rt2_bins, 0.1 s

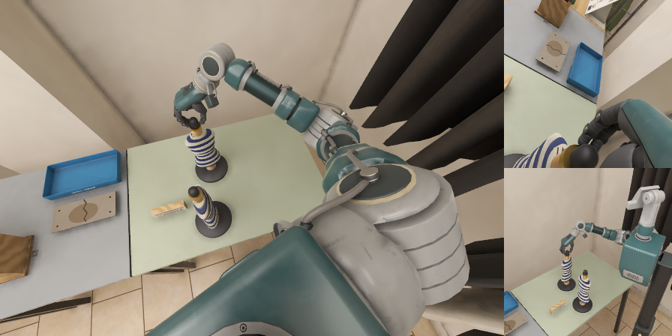R 567 -131 330, 1 -1 -100, 49 87 0, 30, tips 15 24 124, 23 70 125, 6 69 125, -10 41 58, -22 41 53. Base. Head -34 63. Camera 106 -41 852, 37 -25 -89, -57 -82 0

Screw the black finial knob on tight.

0 128 128 129 129 127 159 190 128 131 128 127 125 128 128 124 128 128 128 130 128 128 131 128 128 128 128 128
